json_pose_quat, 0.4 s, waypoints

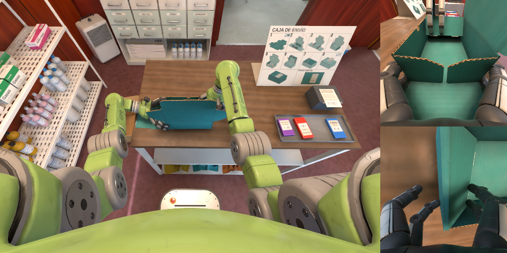R 562 -105 40, 0 15 -99, -1 99 15, 89, tips 18 -49 147, 18 55 146, -18 56 146, -18 -15 148. L 534 113 27, 0 -93 -37, -100 0 0, 126, tips 18 83 140, 18 -78 142, -18 -78 143, -18 84 140. Base. Head 0 63. Camera 97 1 737, 45 0 -89, 0 -100 0
{"right": {"position": [0.562, -0.105, 0.040], "rotation": [0.002, -0.004, 0.997, 0.075], "gripper": 0.089, "thumb": [0.018, -0.049, 0.147], "index": [0.018, 0.055, 0.146], "middle": [-0.018, 0.056, 0.146], "ring": [-0.018, -0.015, 0.148]}, "left": {"position": [0.534, 0.113, 0.027], "rotation": [0.399, 0.584, -0.585, 0.397], "gripper": 0.126, "thumb": [0.018, 0.083, 0.140], "index": [0.018, -0.078, 0.142], "middle": [-0.018, -0.078, 0.143], "ring": [-0.018, 0.084, 0.140]}, "base": [0.000, 0.000, 0.000], "head": [0.000, 1.098]}

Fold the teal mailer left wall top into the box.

{"right": {"position": [0.562, -0.105, 0.042], "rotation": [-0.001, -0.003, 0.994, 0.110], "gripper": 0.064, "thumb": [0.018, -0.039, 0.146], "index": [0.018, 0.040, 0.147], "middle": [-0.018, 0.041, 0.147], "ring": [-0.018, -0.003, 0.142]}, "left": {"position": [0.535, 0.111, 0.028], "rotation": [0.402, 0.582, -0.584, 0.399], "thumb": [0.018, 0.082, 0.140], "index": [0.018, -0.075, 0.144], "middle": [-0.018, -0.075, 0.145], "ring": [-0.018, 0.080, 0.142]}, "base": [0.000, -0.001, 0.000], "head": [0.003, 1.094]}
